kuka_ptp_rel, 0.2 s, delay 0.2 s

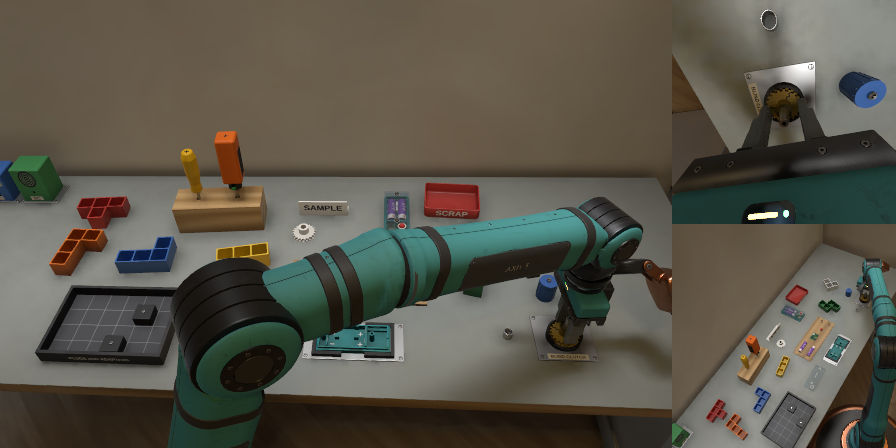R joints -15 13 93 0 74 25, 759 185 36, 0 0 -100, 17 99 0, 37. Base. Camera 308 -332 846, 9 73 -68, 98 -17 -5

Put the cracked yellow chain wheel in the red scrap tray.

PTP_REL {A1 0.13, A2 -0.08, A3 0.18, A4 0.43, A5 -0.26, A6 -0.26}
GRIP(12.6)
